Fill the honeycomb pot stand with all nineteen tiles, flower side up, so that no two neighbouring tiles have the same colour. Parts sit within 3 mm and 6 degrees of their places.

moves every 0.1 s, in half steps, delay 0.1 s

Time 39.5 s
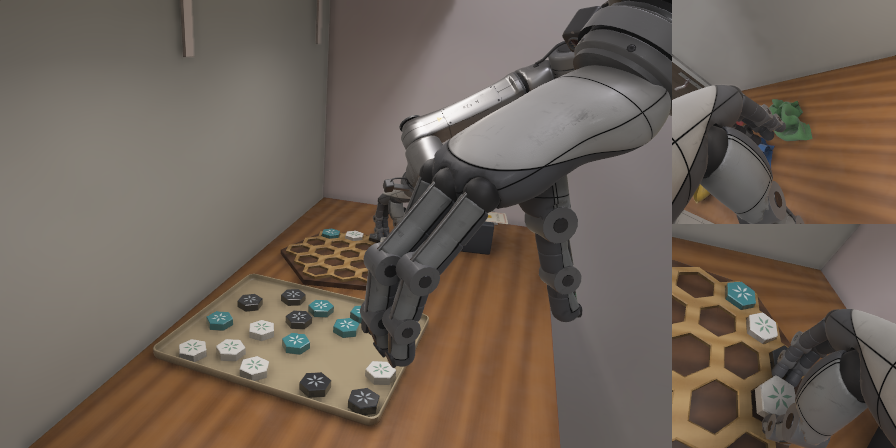C521 R535617539500600500463500593037t514524634i526577635m507577635r489546562e618517519 L522540323500600500595500532104t509510633i525388635m506387635r489387631e588507253

R503506500
Ri500501500m500501500
Rt500499500i500501500m500502500
Rt500498500i500503500m500504500
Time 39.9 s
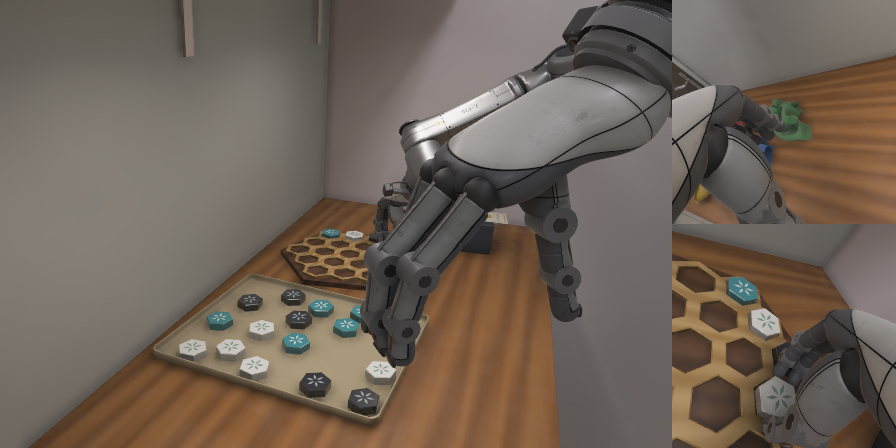C521 R535619539500600500463500593040t514523634i526578636m507579635r489546562e617519519 L523540323500600500595500532104t509510633i525388635m506387635r489387631e588507253

R502494499t500498500m500504500
R502492499m500504500
R504492499
Rm500502500
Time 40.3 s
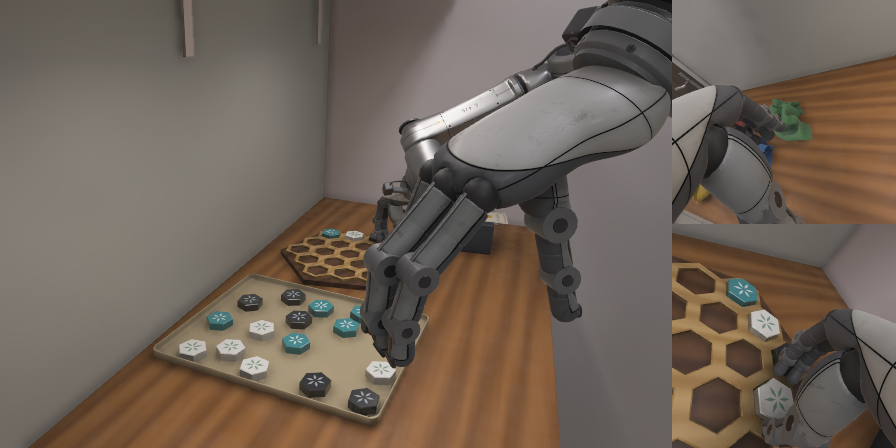C521 R535618539500600500464500593044t514521634i526581636m507582635r489546562e617518519 L522540323500600500595500532104t509510633i525388635m506387635r489387631e588507253

hold
Rm500499500r500499502
R502496499
R502492499m500498500r500499503
R503486498t500498500i500502500m500501500r500499505
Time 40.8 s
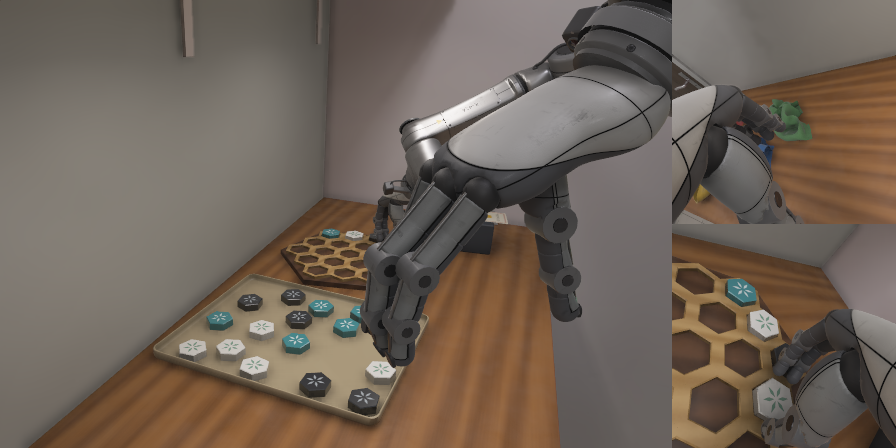C521 R535618539500600500463500593044t514521634i526581636m507582635r489545564e617518519 L522540323500600500595500532104t509510633i525388635m506387635r489387631e588507253

R502478493500496500500r501499505e503492500
R499476486500492500500t500498500r501499505
R496480468500484500500i499501500
R489482446500476500500
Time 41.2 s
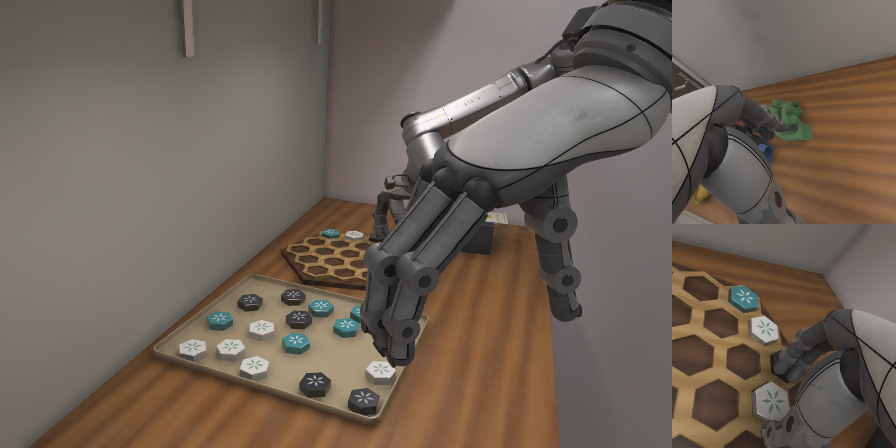C521 R534614536500600500458500591048t513519634i526583636m507583635r490544570e618515519 L523539323500600500595500532104t509510633i525388635m506387635r489387631e588507253

R482486420500472500500
R479490403500472500500r500500501
R479494396500472500500
R479496396498470501500
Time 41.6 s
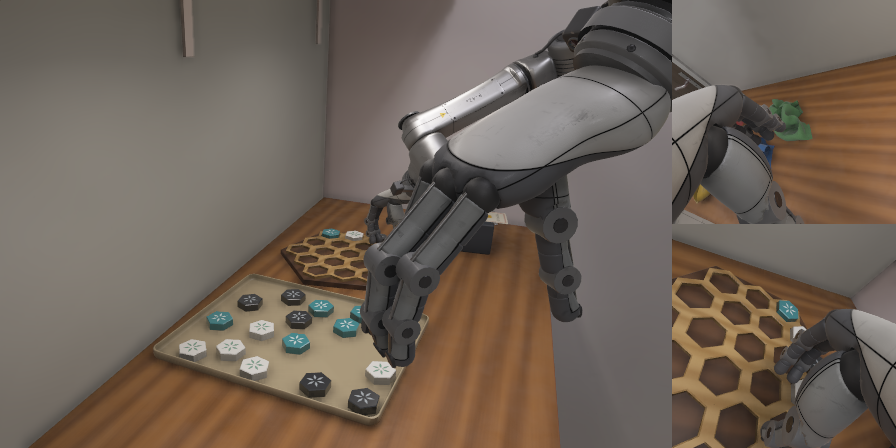C521 R530612517500600501441500580048t513519634i525583636m507583635r490544571e614512518 L522540323500600500595500532104t509510633i525388635m506387635r489387631e588507253

R477498397498470501500e471518495
R477498397498472501500e475534497
R477496397500472500500
R479498396499472498500
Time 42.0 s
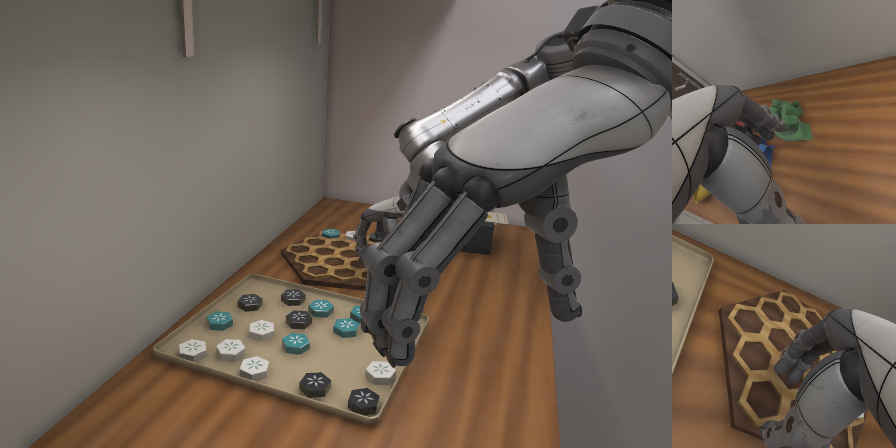C521 R524612496500600501425499566048t513519634i525583636m507583635r490544571e609517517 L522539323500600500595500532104t509510633i525388635m506387635r489387631e588507253

R477500394497470500500
R477502397498470501500
R480504407498472501500
R484508419498472501500
